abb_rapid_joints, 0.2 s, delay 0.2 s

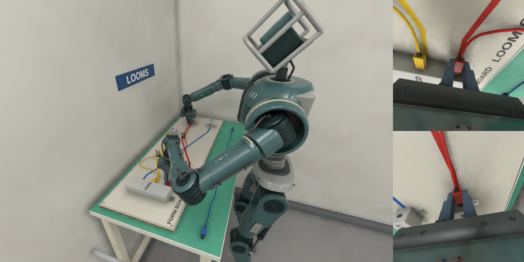R joints 78 50 -105 68 -102 71 -63, 520 -439 45, -2 -24 -97, 100 -6 0, 17. L joints 56 32 -77 96 51 -100 147, 443 179 44, 3 28 -96, -100 7 -1, 17. Torso joints 496. Base. Camera 166 747 694, 21 -84 -51, -97 -25 1
T_ROB_R: MoveAbsJ [78.1,50.2,-104.5,67.8,-101.9,71.1,-63.1], vmax, fine, tool0;
T_ROB_R: g_MoveTo 16.8;
T_ROB_L: MoveAbsJ [55.5,31.9,-76.8,95.9,51.3,-100.1,146.8], vmax, fine, tool0;
T_ROB_L: g_MoveTo 16.8;
Set_torso [496.2];
Set_base [0.0,0.0,0.0];

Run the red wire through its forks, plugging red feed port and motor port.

T_ROB_R: MoveAbsJ [78.0,50.8,-104.4,67.0,-101.9,70.7,-64.4], vmax, fine, tool0;
T_ROB_R: g_MoveTo 0.0;
T_ROB_L: MoveAbsJ [55.4,33.3,-76.4,96.2,51.4,-99.7,145.8], vmax, fine, tool0;
T_ROB_L: g_MoveTo 0.0;
